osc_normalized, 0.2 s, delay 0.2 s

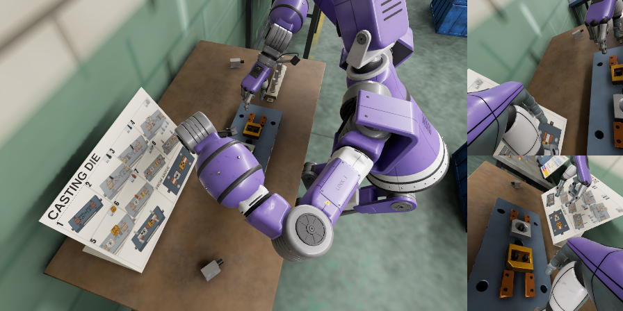R 403 3 101, 1 0 -100, 47 88 1, 36, tips 14 12 124, 15 83 126, 7 44 74, -10 40 66. L 492 281 153, 0 0 -100, -64 77 0, 21, tips 15 -22 124, 15 -72 125, 6 -44 74, -10 -40 66. Base. Camera 240 689 792, 19 -53 -82, -95 -32 -2

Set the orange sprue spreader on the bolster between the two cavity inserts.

[0.068, -0.247, 0.020, -0.003, 0.004, -0.400, 0.80, 0.009, 0.039, -0.009, 0.004, -0.053, -0.009, 0.000, 0.000, 0.000, 0.000, 0.000, 0.000, 0.000, 0.000, 0.000, 0.000, 0.000, 0.000, 0.56, 0.000, 0.000, 0.000, 0.000, 0.000, 0.000, 0.000, 0.000, 0.000, 0.000, 0.000, 0.000, 0.000, 0.000, 0.000]
